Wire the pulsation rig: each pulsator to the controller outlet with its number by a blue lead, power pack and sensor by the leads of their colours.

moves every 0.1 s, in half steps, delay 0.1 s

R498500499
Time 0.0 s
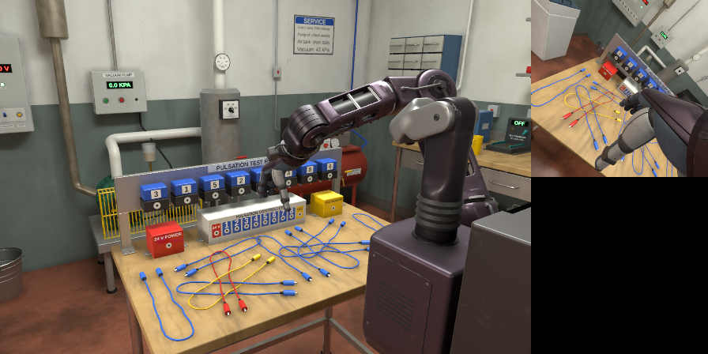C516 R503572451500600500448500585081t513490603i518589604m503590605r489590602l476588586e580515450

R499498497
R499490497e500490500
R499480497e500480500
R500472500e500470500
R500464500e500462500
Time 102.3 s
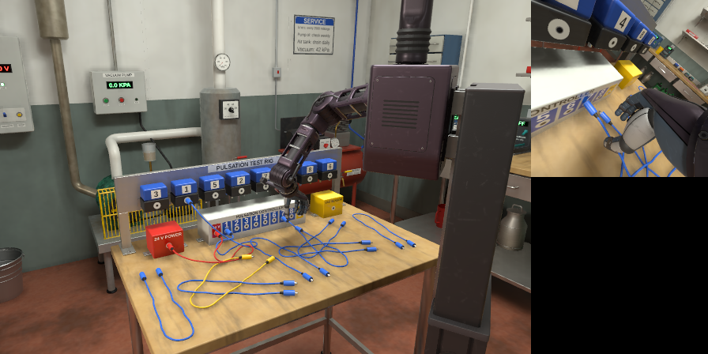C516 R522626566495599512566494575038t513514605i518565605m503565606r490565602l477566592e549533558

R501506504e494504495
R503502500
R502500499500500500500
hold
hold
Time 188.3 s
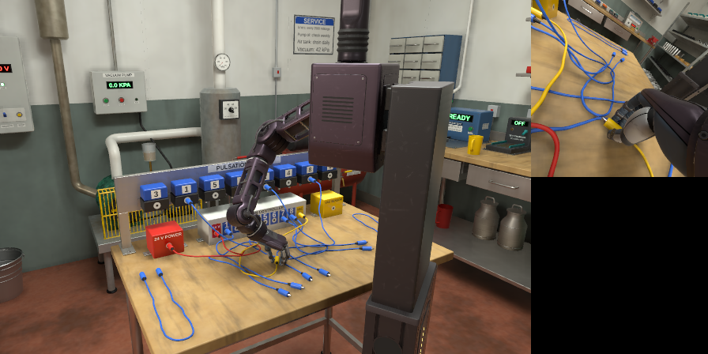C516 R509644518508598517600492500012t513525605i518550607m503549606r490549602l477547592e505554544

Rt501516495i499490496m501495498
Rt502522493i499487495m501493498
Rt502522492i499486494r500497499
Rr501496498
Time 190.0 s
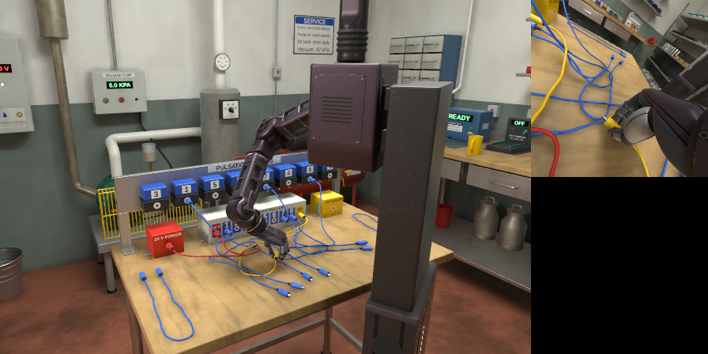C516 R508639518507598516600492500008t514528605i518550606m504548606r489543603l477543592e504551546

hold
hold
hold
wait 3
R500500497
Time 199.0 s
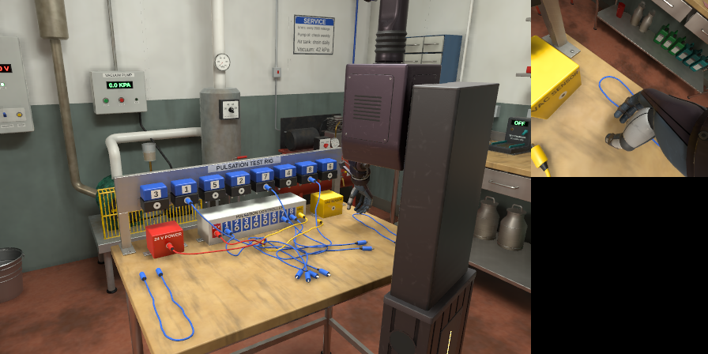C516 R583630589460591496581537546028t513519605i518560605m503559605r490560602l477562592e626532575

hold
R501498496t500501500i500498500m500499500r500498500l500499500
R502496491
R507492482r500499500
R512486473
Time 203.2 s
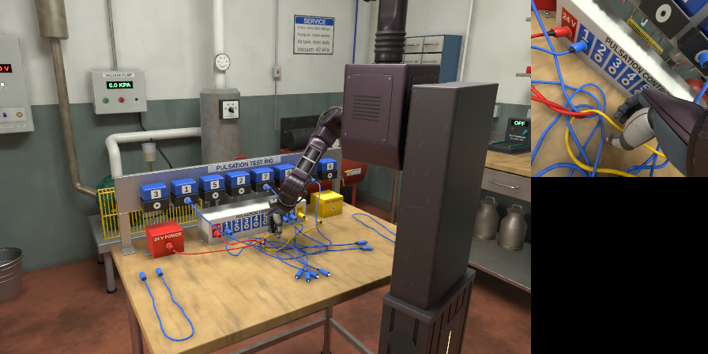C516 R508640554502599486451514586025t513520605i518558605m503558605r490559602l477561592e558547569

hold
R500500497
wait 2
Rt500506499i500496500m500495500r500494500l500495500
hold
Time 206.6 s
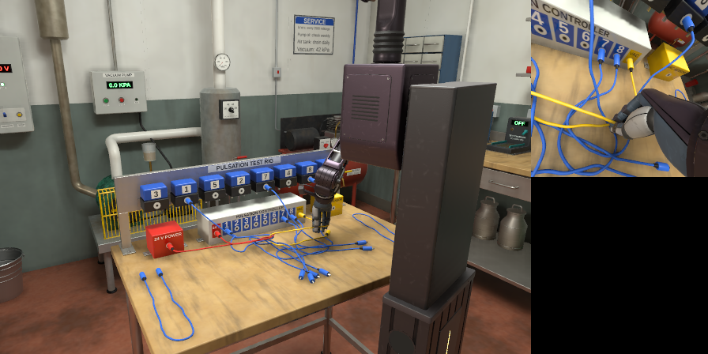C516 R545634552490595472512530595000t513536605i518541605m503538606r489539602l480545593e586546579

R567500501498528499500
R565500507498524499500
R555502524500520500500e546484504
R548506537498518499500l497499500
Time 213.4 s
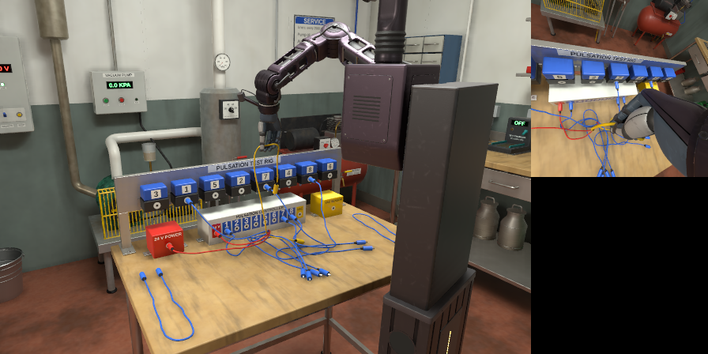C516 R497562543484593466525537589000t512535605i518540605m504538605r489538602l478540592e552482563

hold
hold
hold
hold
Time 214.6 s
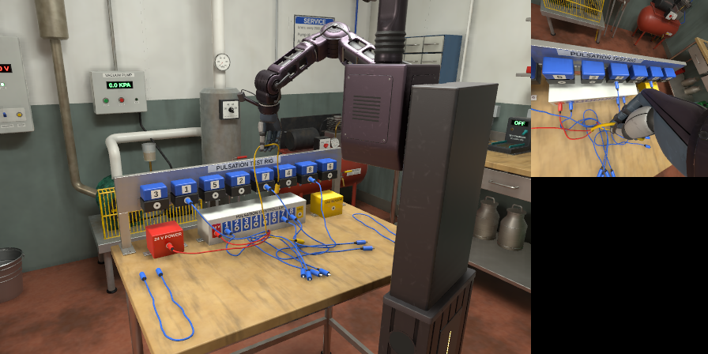C516 R497562543484593466525537589000t512535605i518540605m504538605r489538602l478540592e552482563

hold
hold
hold
hold
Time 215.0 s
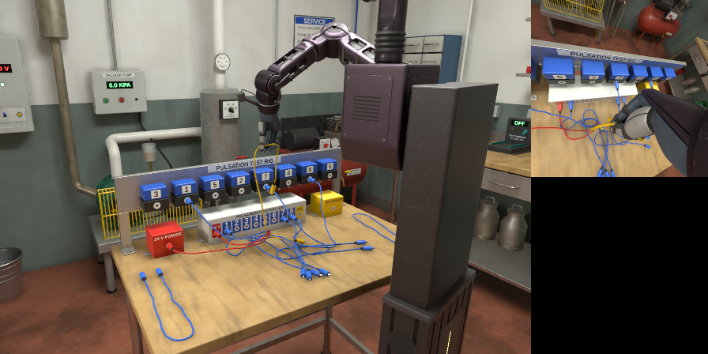C516 R497562543484593466525537589000t512535605i518540605m504538605r489538602l478540592e552482563

hold
hold
hold
hold
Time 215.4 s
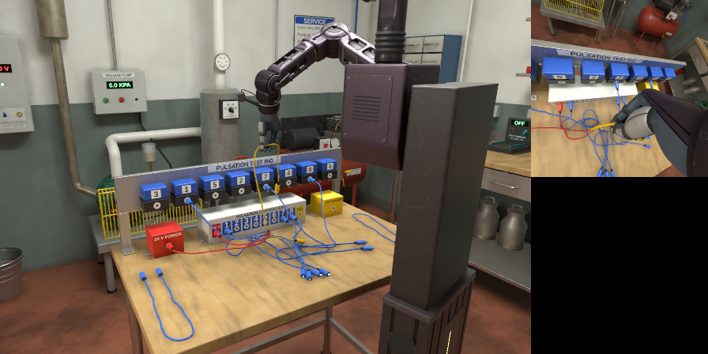C516 R497562543484593466525537589000t512535605i518540605m504538605r489538602l478540592e552482563

hold
hold
hold
hold
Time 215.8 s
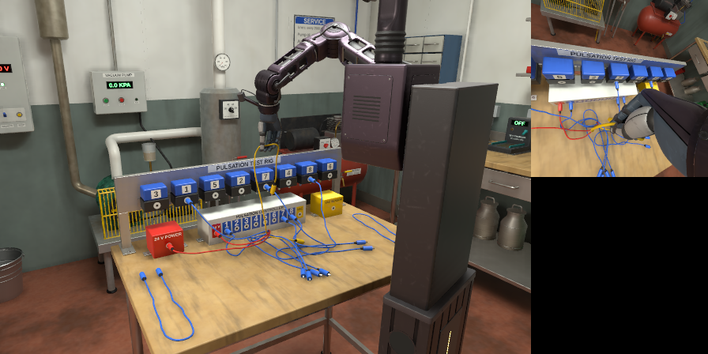C516 R497562543484593466525537589000t512535605i518540605m504538605r489538602l478540592e552482563

hold
hold
hold
hold
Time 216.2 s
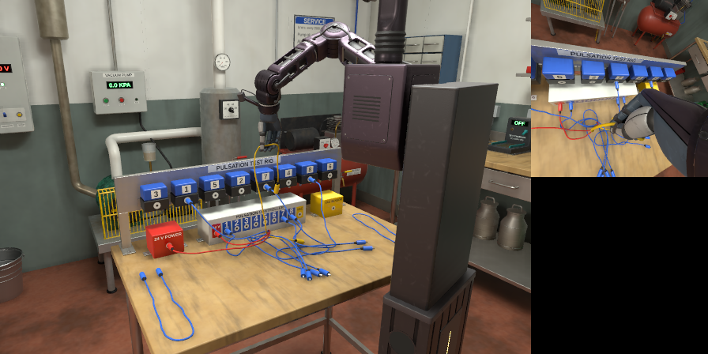C516 R497562543484593466525537589000t512535605i518540605m504538605r489538602l478540592e552482563

hold
hold
hold
hold
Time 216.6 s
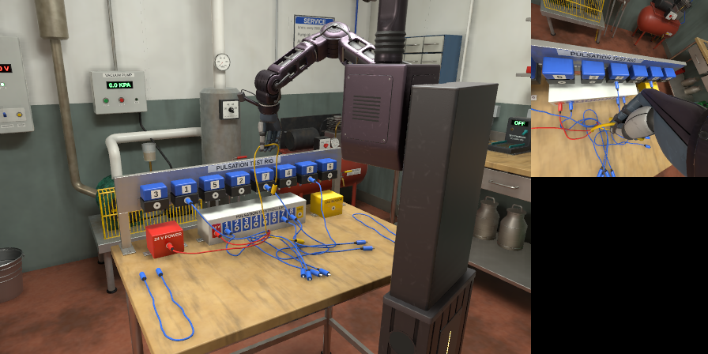C516 R497562543484593466525537589000t512535605i518540605m504538605r489538602l478540592e552482563

hold
R500496497
R500492497
R498482496498500499500
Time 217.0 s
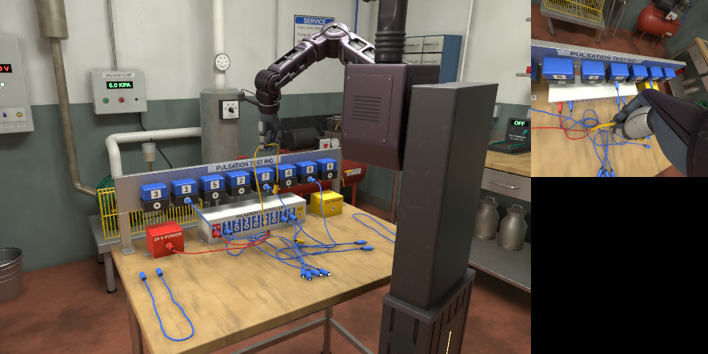C516 R497562543484593466525537589000t512535605i518540605m504538605r489538602l478540592e553482563

R497472495498498499500
R494464495
R494458495499496502500e509472486
R495456493e511462480
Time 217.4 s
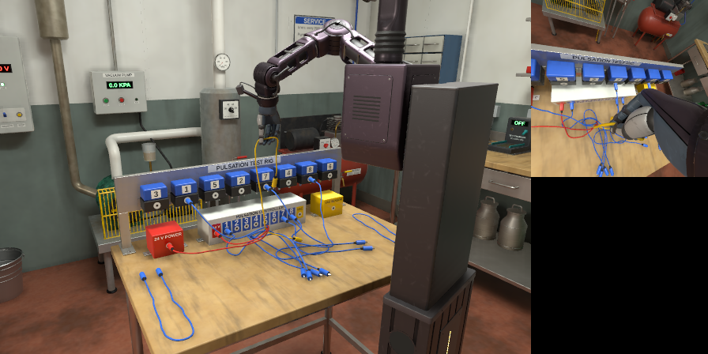C516 R496553543485592464523539589000t512535605i518541605m504538605r489538602l478540592e554478562

R495456493e508468484
R495456493498498499500e510480490
R494458495497496500500e511484493
R494458495497496500500e511476486
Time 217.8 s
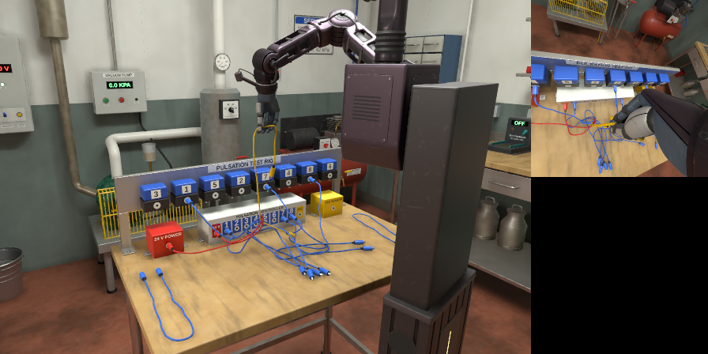C516 R495546542485592463521540589000t512535605i518541605m504538605r489538602l478540592e556473559

R497456495499496502500e509470479
R495456493e510474482
R495456493499498502500e507482488
R495456493497496500500e507480485
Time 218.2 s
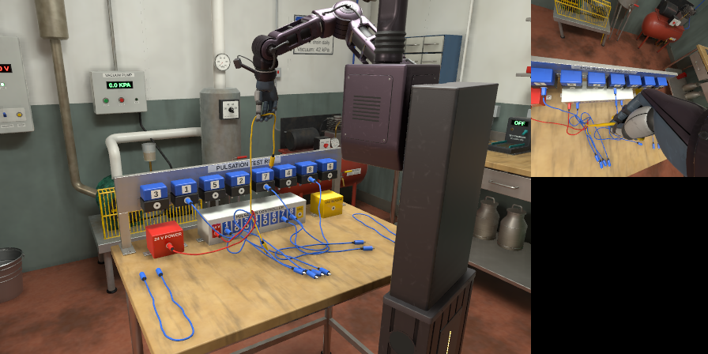C516 R494537541485591462519541589000t512535605i518541605m504538605r489538602l478540592e558468555

R494458495e507476479
R495462496498498499500e505480481
R497468495498498499500e504482483
R497478495500498500500e504484483
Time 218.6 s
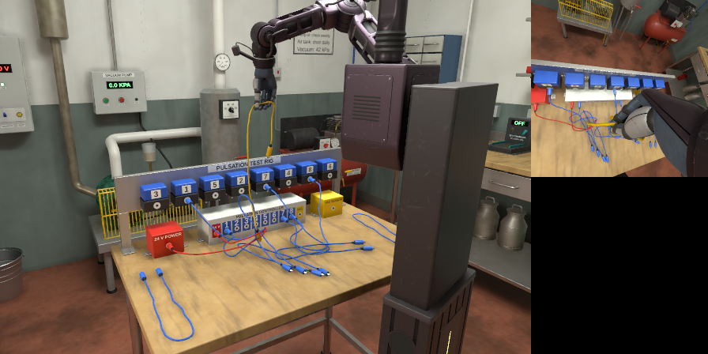C516 R493529541487591460518542589000t512535605i518541605m504538605r489538602l478540592e560463552

R498488496e501486486
Re502492491
hold
hold
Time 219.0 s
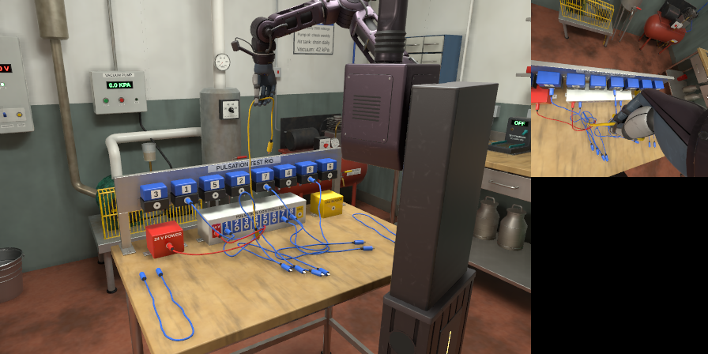C516 R493527541487591460517542589000t512535605i518541605m504538605r489538602l478540592e560461549

hold
hold
hold
R500498497
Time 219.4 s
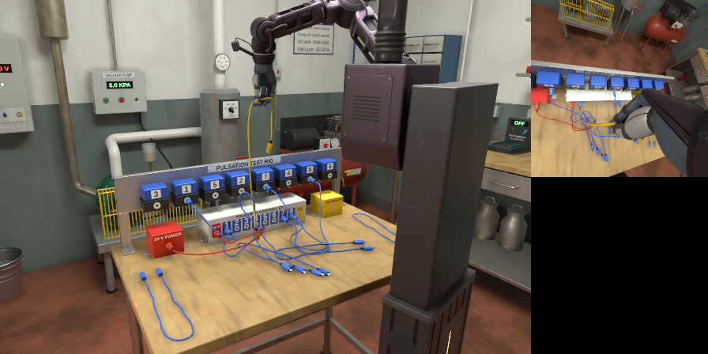C516 R493527541487591460517542589000t512535605i518541605m504538605r489538602l478540592e560461549

hold
hold
hold
hold
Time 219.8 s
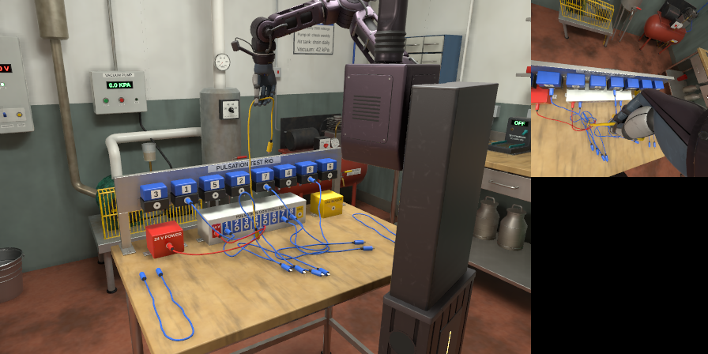C516 R493527541487591460517542589000t512535605i518541605m504538605r489538602l478540592e560461550

hold
hold
hold
hold
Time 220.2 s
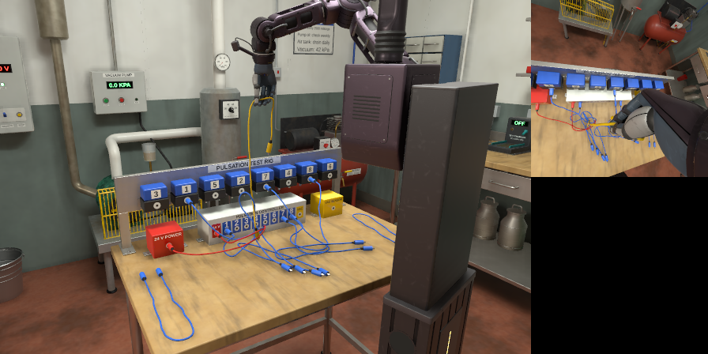C516 R493527541487591460517542589000t512535605i518541605m504538605r489538602l478540592e560461550

hold
hold
hold
hold
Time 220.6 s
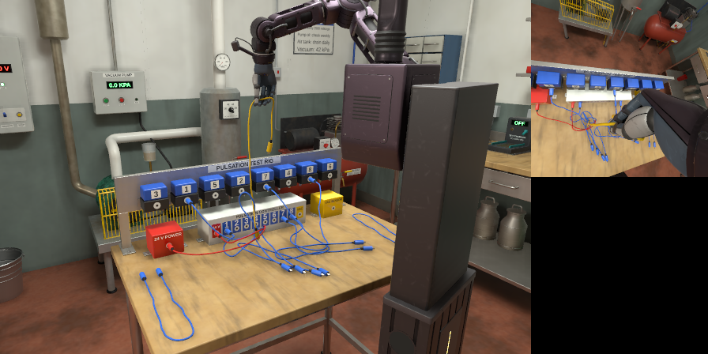C516 R493527541487591460517542589000t512535605i518541605m504538605r489538602l478540592e560461550

hold
hold
R503498497
R506494499499498502500
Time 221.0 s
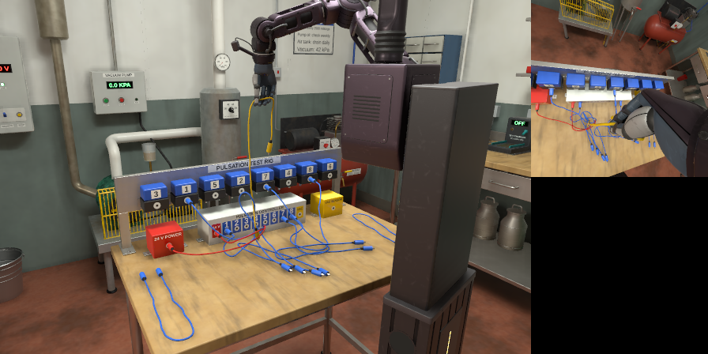C516 R493527541487591460517542589000t512535605i518541605m504538605r489538602l478540592e560461550

R514488501496498502500
R522482505494498501500
R531476507494496501500e536486506
R535472508492496501500e544480500
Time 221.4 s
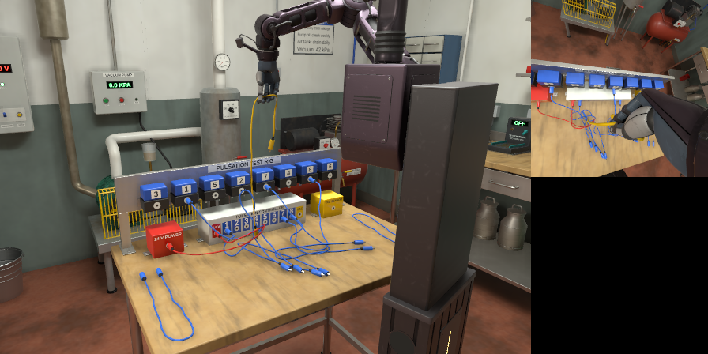C516 R497524542487589456515545588000t512535605i518541605m504538605r489538602l478540592e566460552

R538470508492496501500e546486504
R535470508492496501500
R536472509492496501500
R535472511493496499500
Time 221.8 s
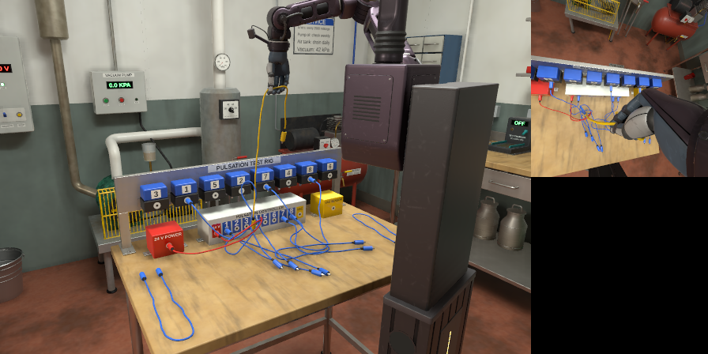C516 R505518544487586450512551585000t512535605i518541605m504538605r489538602l478540592e575458554

R536470509493496499500e543492504
R533472507492496501500e541486495
R530474504493496502500
R526478503494496501500
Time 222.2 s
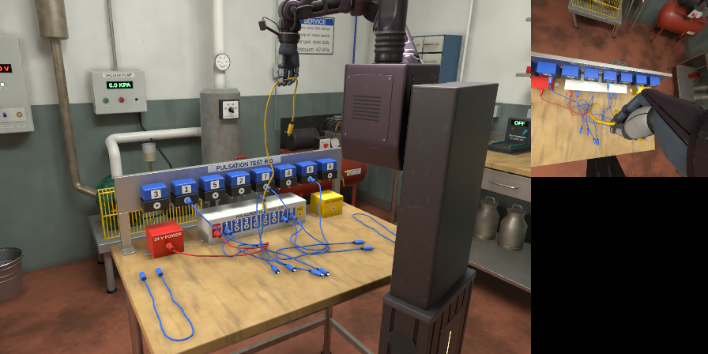C516 R513512547488583445509556582000t512535605i518541605m504538605r489538602l478540592e584456554

R517486504
R507492504
hold
hold
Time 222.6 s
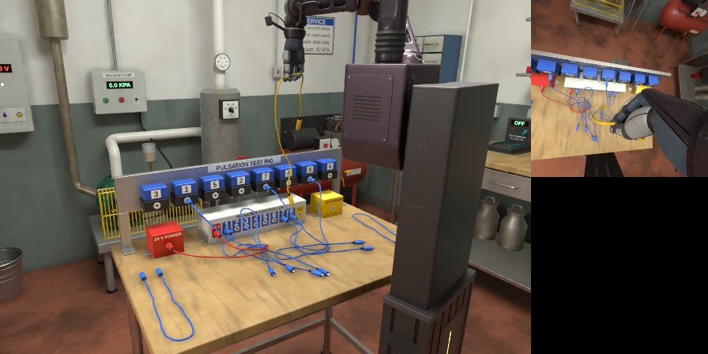C516 R515510548488582444508557582000t512535605i518541605m504538605r489538602l478540592e587457555

hold
hold
hold
R500500497
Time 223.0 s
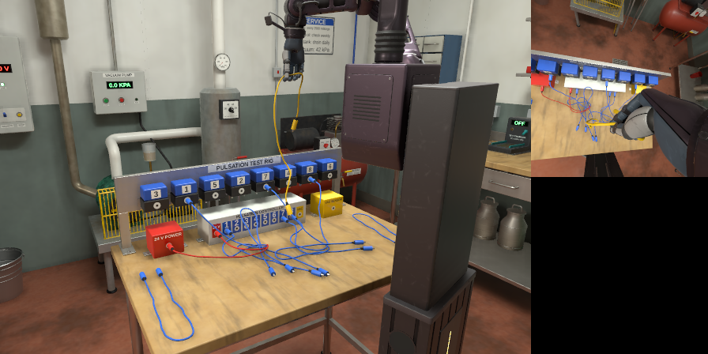C516 R515510547489582444508557582000t512535605i518541605m504538605r489538602l478540592e587457555

hold
hold
hold
hold
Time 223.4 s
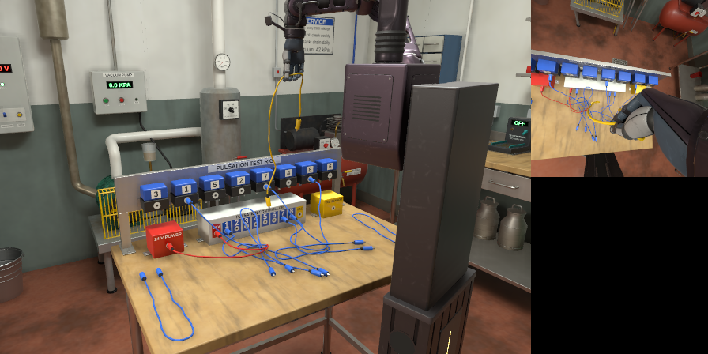C516 R515510547489582444508557582000t512535605i518541605m504538605r489538602l478540592e587457555

hold
hold
hold
hold
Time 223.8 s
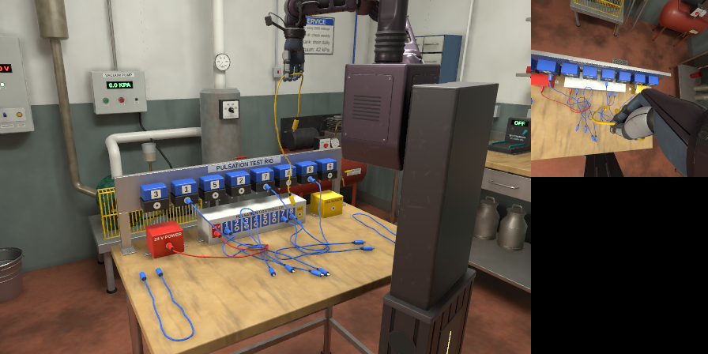C516 R515510547489582444508557582000t512535605i518541605m504538605r489538602l478540592e587457555

hold
hold
hold
hold
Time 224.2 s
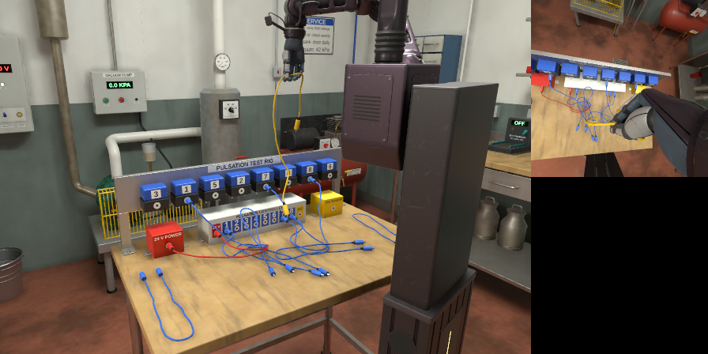C516 R515510547489582444508557582000t512535605i518541605m504538605r489538602l478540592e587457555

hold
hold
hold
hold
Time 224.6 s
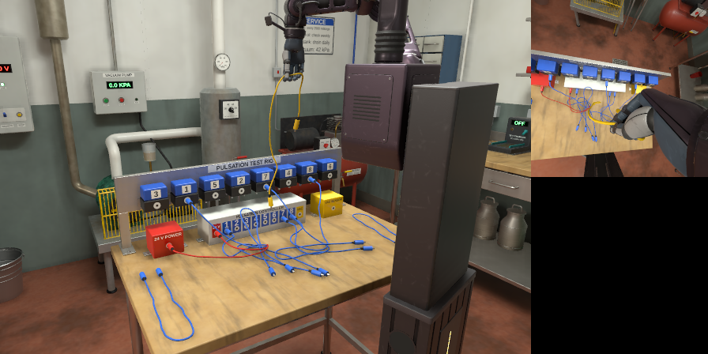C516 R515510547489582444508557582000t512535605i518541605m504538605r489538602l478540592e587457555

hold
hold
hold
hold
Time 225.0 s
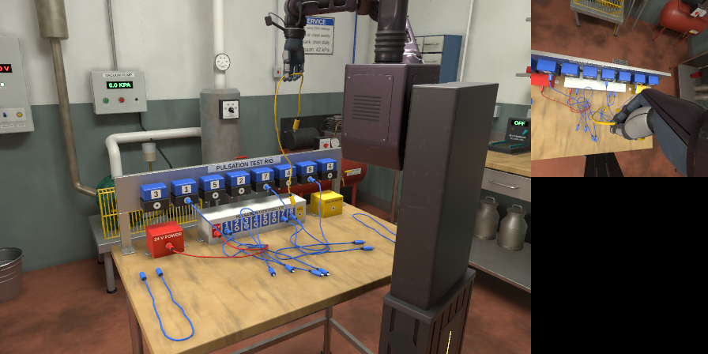C516 R515510547489582444508557582000t512535605i518541605m504538605r489538602l478540592e587457555

hold
hold
hold
hold
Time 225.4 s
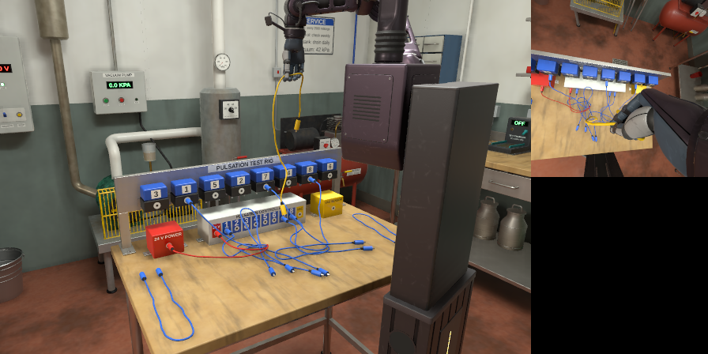C516 R515510547489582444508557582000t512535605i518541605m504538605r489538602l478540592e587457555

hold
hold
hold
hold
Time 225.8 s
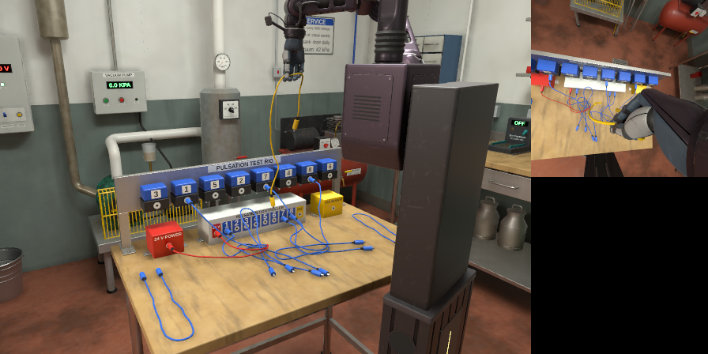C516 R515510547489582444508557582000t512535605i518541605m504538605r489538602l478540592e587457555

hold
hold
hold
hold
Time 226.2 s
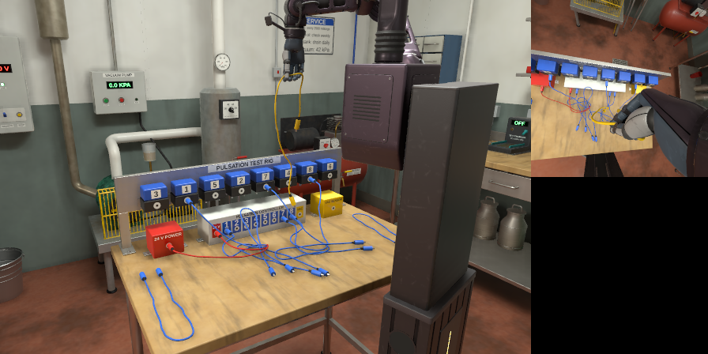C516 R515510547489582444508557582000t512535605i518541605m504538605r489538602l478540592e587457555

hold
hold
hold
hold
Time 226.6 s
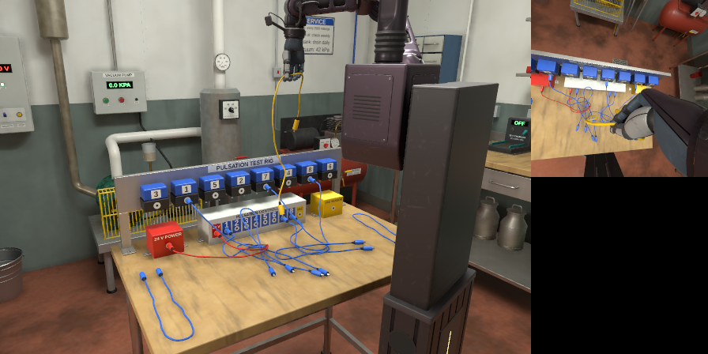C516 R515510547489582444508557582000t512535605i518541605m504538605r489538602l478540592e587457555

hold
hold
hold
hold
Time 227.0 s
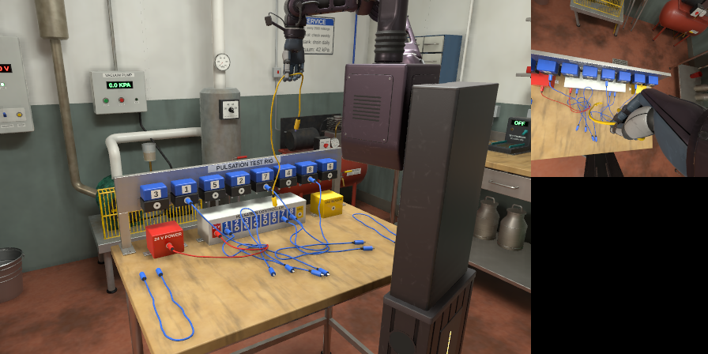C516 R515510547489582444508557582000t512535605i518541605m504538605r489538602l478540592e587457555

hold
hold
hold
hold
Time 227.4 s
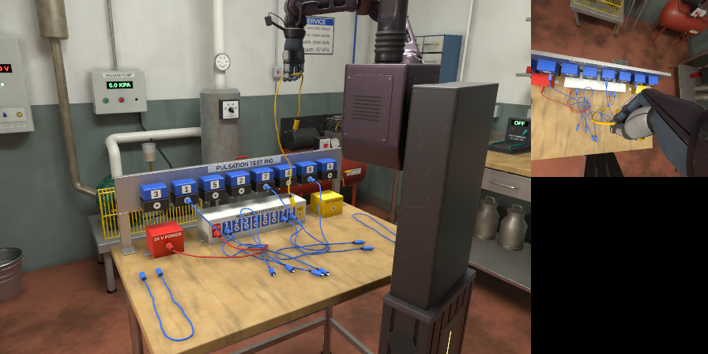C516 R515510547489582444508557582000t512535605i518541605m504538605r489538602l478540592e587457555

hold
hold
hold
hold
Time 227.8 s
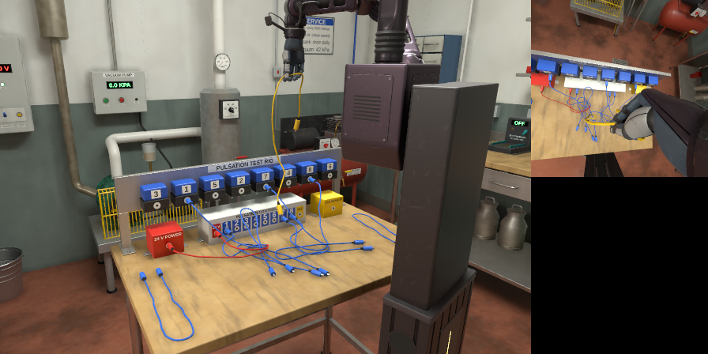C516 R515510547489582444508557582000t512535605i518541605m504538605r489538602l478540592e587457555

hold
hold
hold
hold
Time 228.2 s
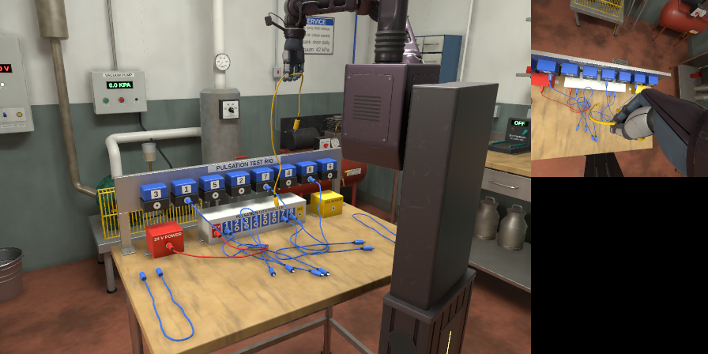C516 R515510547489582444508557582000t512535605i518541605m504538605r489538602l478540592e587457555

hold
hold
hold
hold
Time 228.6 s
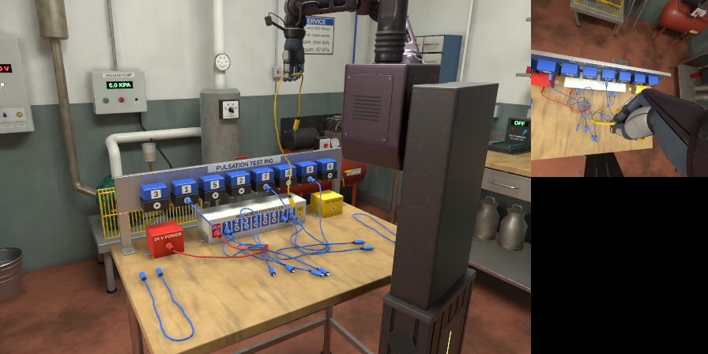C516 R515510547489582444508557582000t512535605i518541605m504538605r489538602l478540592e587457555

hold
hold
hold
hold
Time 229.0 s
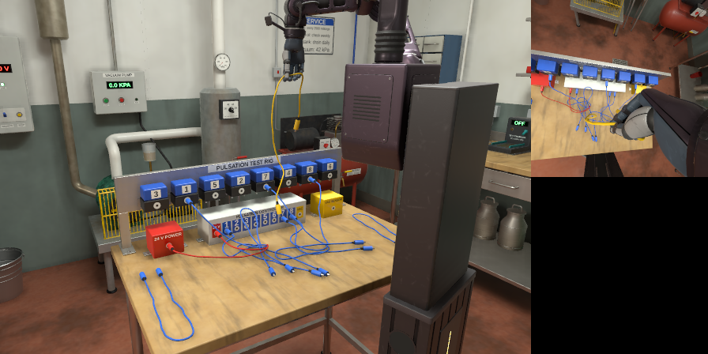C516 R515510547489582444508557582000t512535605i518541605m504538605r489538602l478540592e587457555

hold
hold
hold
hold
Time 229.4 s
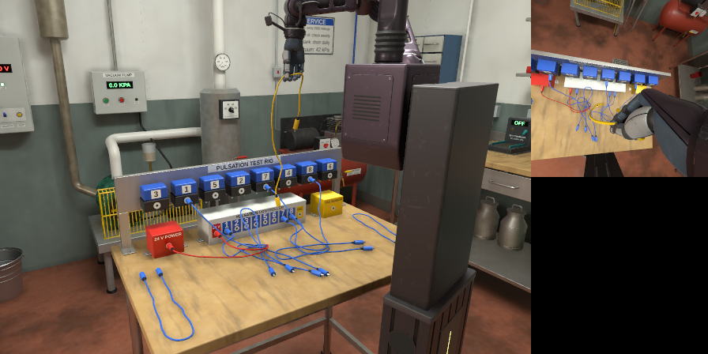C516 R515510547489582444508557582000t512535605i518541605m504538605r489538602l478540592e587457555

hold
hold
hold
hold
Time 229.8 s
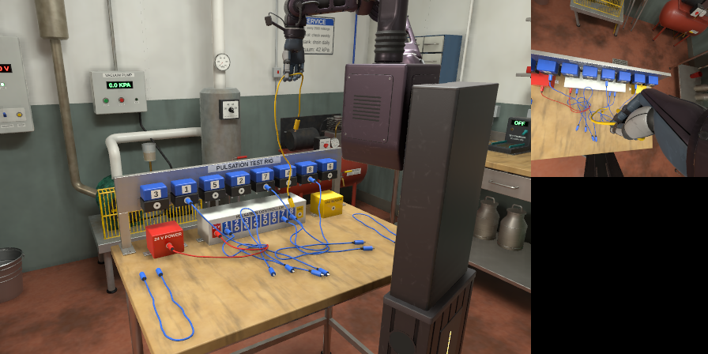C516 R515510547489582444508557582000t512535605i518541605m504538605r489538602l478540592e587457555

hold
hold
hold
hold
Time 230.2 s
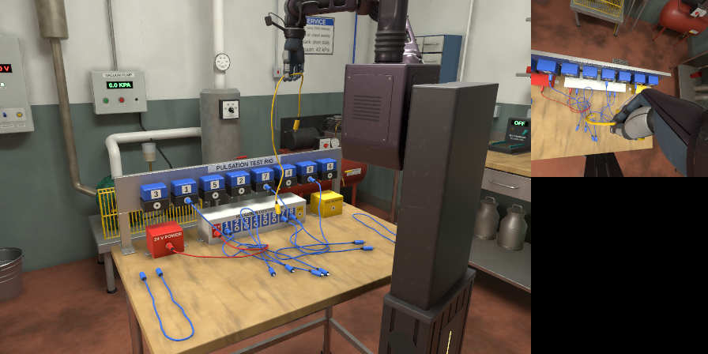C516 R515510547489582444508557582000t512535605i518541605m504538605r489538602l478540592e587457555

hold
hold
hold
hold
